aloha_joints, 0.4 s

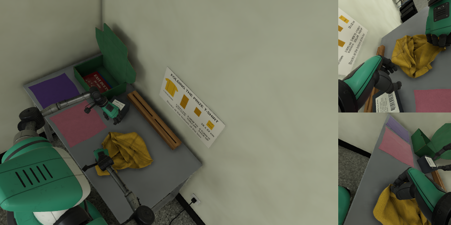R joints 59 11 -93 97 42 -51 21, 323 178 30, 1 -1 -100, 31 95 -1, 0, tips 18 48 121, 16 60 126, 3 53 124, -13 50 122, -28 52 110. L joints 32 56 -23 89 89 -74 -58, 498 312 132, 7 1 -100, -39 92 -1, 35, tips 15 -23 124, 21 -72 125, 4 -73 125, -13 -73 122, -27 -75 109. Torso joints 313. Base. Camera 7 -356 1534, 48 30 -82, 74 -64 19
[0.551, 0.975, -0.402, 1.561, 1.555, -1.285, -1.017, 0.37, 0.015, -0.023, 0.124, 0.021, -0.072, 0.125, 0.004, -0.073, 0.125, -0.013, -0.073, 0.122, -0.027, -0.075, 0.109, 1.032, 0.194, -1.619, 1.695, 0.732, -0.887, 0.373, 0.00, 0.018, 0.048, 0.121, 0.016, 0.060, 0.126, 0.003, 0.053, 0.124, -0.013, 0.050, 0.122, -0.028, 0.052, 0.110, 0.313, 0.000, 0.000, 0.000]

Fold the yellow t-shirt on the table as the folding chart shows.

[0.528, 0.909, -0.454, 1.487, 1.561, -1.309, -1.225, 0.36, 0.015, -0.022, 0.124, 0.021, -0.072, 0.125, 0.004, -0.071, 0.125, -0.013, -0.072, 0.122, -0.027, -0.073, 0.109, 1.032, 0.194, -1.619, 1.695, 0.732, -0.887, 0.374, 0.00, 0.019, 0.070, 0.109, 0.019, 0.038, 0.118, 0.005, 0.046, 0.121, -0.013, 0.050, 0.122, -0.028, 0.053, 0.109, 0.313, 0.000, 0.000, 0.000]
